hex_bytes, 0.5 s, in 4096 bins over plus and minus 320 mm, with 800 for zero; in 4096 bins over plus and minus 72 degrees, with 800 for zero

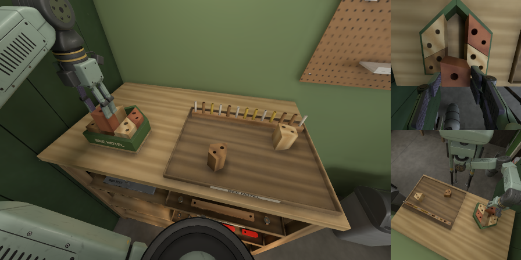R -302 281 379, -1 100 -1, 98 0 -22, 55. Base. Head 2 45. Camera 451, 0 70 71, 100 0 0

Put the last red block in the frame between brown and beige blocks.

7FC8059138008008009D6800800800800800
